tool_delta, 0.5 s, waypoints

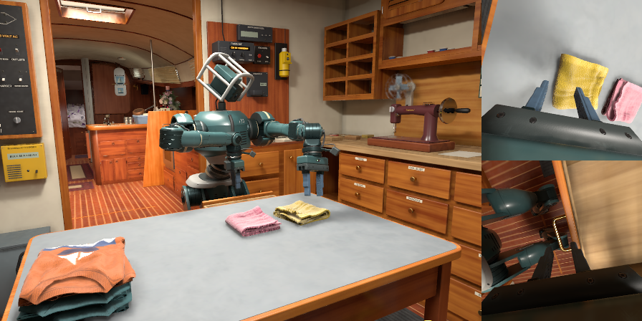R -28 345 1454, 4 99 11, 40 9 -91, 34. L 241 293 1094, -2 96 -28, -80 -18 -57, 51. Base. Camera 1165, 0 16 99, 100 2 0

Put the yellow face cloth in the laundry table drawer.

R466599433498504531504 L500500500 B500500500
